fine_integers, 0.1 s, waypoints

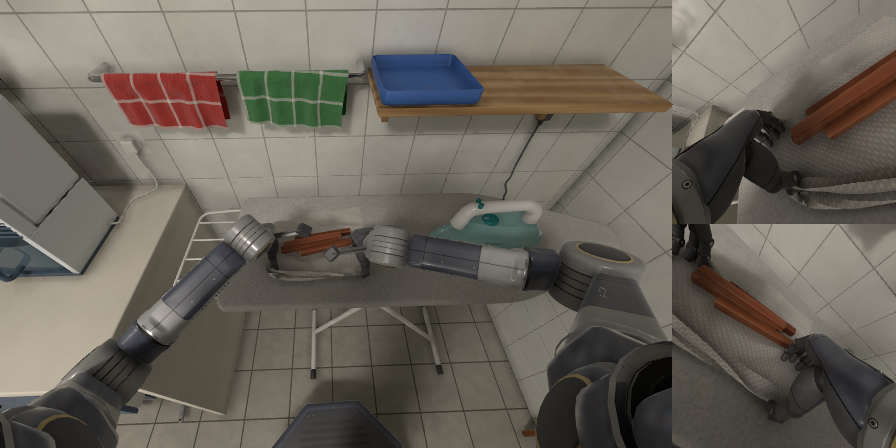R 482 -94 894, -3 0 -100, 100 9 -2, 68, tips 15 3 122, 21 83 124, 4 90 123, -13 81 122, -28 81 110. L 515 135 893, -4 -1 -100, -98 -17 4, 64, tips 15 -11 124, 21 -93 123, 4 -87 123, -13 -79 122, -28 -80 110. Base. Camera 108 -6 1494, 64 -4 -77, -7 -100 0
48230,-9358,89394,-21028,-23088,261,6808,1516,331,12224,2081,8302,12447,417,8975,12285,-1272,8108,12197,-2760,8129,10952,51542,13465,89316,23815,-19967,-415,6413,1521,-1080,12439,2131,-9276,12252,423,-8709,12258,-1281,-7933,12191,-2780,-8030,10956,0,0,0

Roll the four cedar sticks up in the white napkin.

48063,-9397,89167,-21037,-23011,383,6570,1516,1031,12424,2081,7802,12547,417,8775,12485,-1272,7808,12197,-2760,7929,10952,51421,13499,89112,23686,-20073,-492,6966,1532,-1032,12466,2131,-9676,12252,417,-9525,12310,-1279,-8193,12196,-2703,-8346,10886,36,-55,-5
